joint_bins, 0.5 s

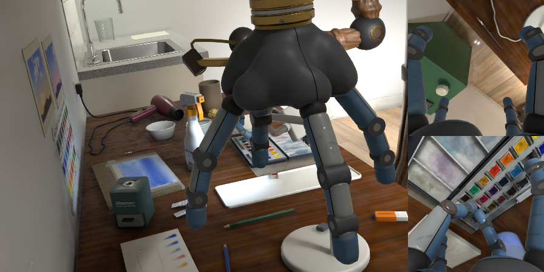R joints 10 -9 -15 110 -3 -101 6, 466 -194 38, 0 0 -100, 100 -3 0, 0, tips 0 -10 177, 117 0 176, 0 7 177, -116 0 177. L joints 2 62 69 72 -56 -99 24, 680 661 288, 0 0 -100, 0 -100 0, 195, tips 0 110 179, 110 0 179, 0 -110 179, -110 0 179. Torso joints 502. Base. Camera 848 1082 526, -17 -93 -34, -97 22 -12

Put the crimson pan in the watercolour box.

128 128 128 127 128 130 128 0 128 128 128 128 128 128 128 128 128 128 128 128 128 128 128 128 128 128 128 255 128 128 128 128 128 128 128 128 128 128 128 128 128 128 128 128
